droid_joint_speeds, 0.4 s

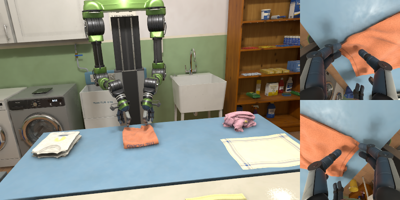R joints -19 -6 104 9 -59 166, 468 -76 921, 0 -1 -100, -86 -51 0, 42, tips 0 -30 145, 12 29 147, -12 29 147. L joints -19 -5 103 8 -59 167, 473 72 917, 0 0 -100, 87 -50 0, 42, tips 0 30 145, 12 -29 147, -12 -29 147. Torso joints 768. Base. Camera 1710 -66 1458, -94 12 -31, 14 99 -6

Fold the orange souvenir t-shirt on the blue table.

[-0.01, 0.01, -0.03, -0.02, 0.02, 0.03, 0.67, 0.000, 0.000, 0.000, 0.000, 0.000, 0.000, 0.000, 0.000, 0.000, -0.01, 0.00, 0.00, -0.01, 0.01, 0.02, 0.67, 0.000, 0.000, 0.000, 0.000, 0.000, 0.000, 0.000, 0.000, 0.000, 0.000, 0.000, 0.000, 0.000]
